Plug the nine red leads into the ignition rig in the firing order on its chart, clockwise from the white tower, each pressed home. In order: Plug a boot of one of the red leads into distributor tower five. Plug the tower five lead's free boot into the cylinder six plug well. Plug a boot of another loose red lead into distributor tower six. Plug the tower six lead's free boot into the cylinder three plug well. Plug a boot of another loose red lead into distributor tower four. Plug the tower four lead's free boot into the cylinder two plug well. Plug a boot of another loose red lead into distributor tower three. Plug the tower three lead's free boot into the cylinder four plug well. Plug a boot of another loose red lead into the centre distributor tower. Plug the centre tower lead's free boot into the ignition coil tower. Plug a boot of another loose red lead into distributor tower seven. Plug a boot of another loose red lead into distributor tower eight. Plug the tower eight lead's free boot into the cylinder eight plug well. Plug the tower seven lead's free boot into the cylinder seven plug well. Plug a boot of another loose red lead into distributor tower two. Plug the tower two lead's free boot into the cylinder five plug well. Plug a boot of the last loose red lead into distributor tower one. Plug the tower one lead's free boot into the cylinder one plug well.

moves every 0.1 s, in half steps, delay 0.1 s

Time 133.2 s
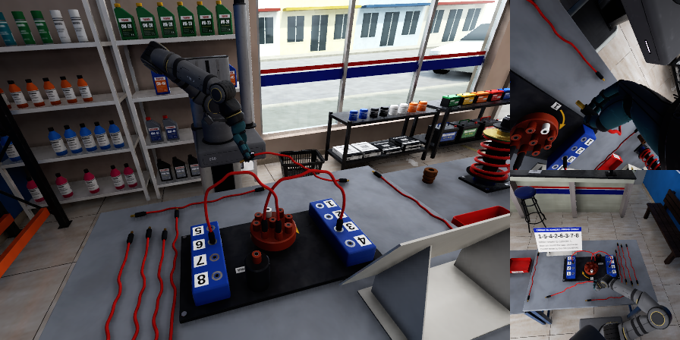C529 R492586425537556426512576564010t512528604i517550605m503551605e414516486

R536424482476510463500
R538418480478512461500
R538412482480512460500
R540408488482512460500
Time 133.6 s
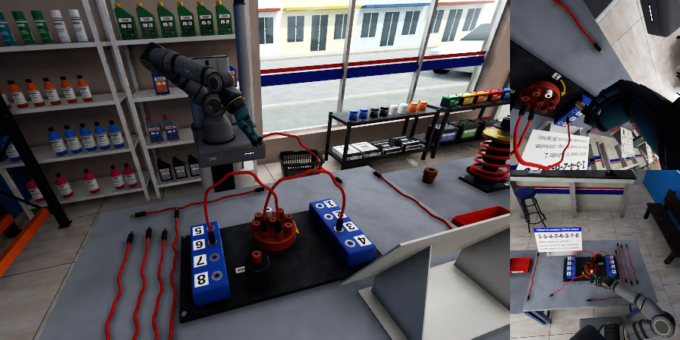C529 R499571421542535416535579550010t511528604i517550605m503551605e411517492

R539406492484514460500
R539406494488518462500
R539408490490522463500
R542408482490524463500t505522491m500489495
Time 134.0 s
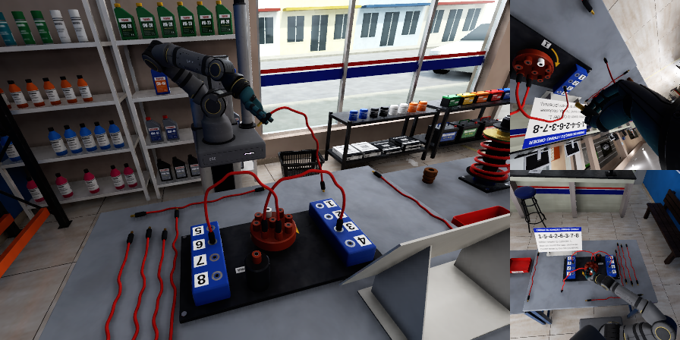C529 R506552420539517409559571538010t510528604i517550605m503551606e411515497

R543410475492526465500
R546416469492528467500
R545434457493528471500
R546456447494528477500
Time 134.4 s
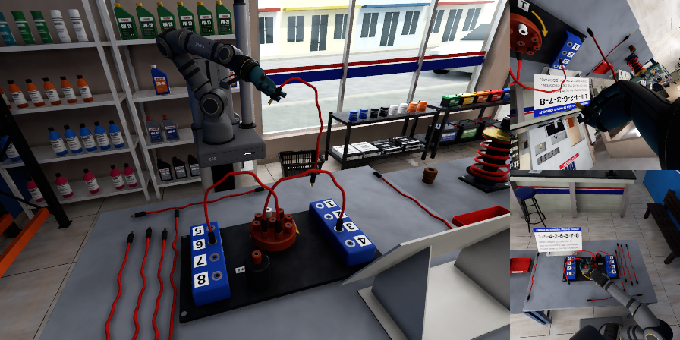C529 R514535415524505403578558522010t510528604i517550605m502551605e423505505

R540486444496524483500
R531528451497518490500
R521560458499512494500
R512582461500510496500
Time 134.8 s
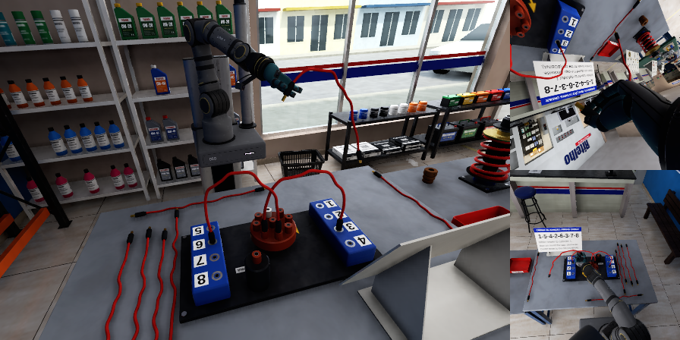C529 R521535406511501401586550510010t511528604i517550605m502551605e448497511

R510600467500508496500
R507614473501508494500t506522491
R505624476501506490500
R500626478504504484500
